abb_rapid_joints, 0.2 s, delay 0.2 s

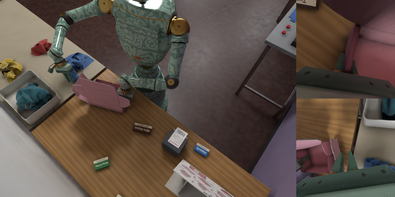R joints 48 63 -51 96 106 -81 40, 490 -337 139, 21 33 -92, 14 -94 -31, 16. L joints 55 17 -84 93 69 -104 117, 429 47 19, 24 7 -97, 14 -99 -3, 10. Torso joints 378. Base. Camera 1014 504 1334, -45 -22 -86, -44 90 0
T_ROB_R: MoveAbsJ [48.4,62.9,-51.1,95.8,106.0,-80.6,40.4], vmax, fine, tool0;
T_ROB_R: g_MoveTo 15.9;
T_ROB_L: MoveAbsJ [54.7,16.8,-84.2,93.2,69.3,-104.1,117.5], vmax, fine, tool0;
T_ROB_L: g_MoveTo 10.2;
Set_torso [377.6];
Set_base [0.0,0.0,0.0];

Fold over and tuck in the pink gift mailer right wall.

T_ROB_R: MoveAbsJ [46.5,61.4,-50.9,94.4,105.7,-77.8,38.3], vmax, fine, tool0;
T_ROB_L: MoveAbsJ [54.5,15.4,-85.3,91.3,68.2,-105.3,118.4], vmax, fine, tool0;
T_ROB_L: g_MoveTo 7.3;
Set_base [-0.1,-0.1,0.0];
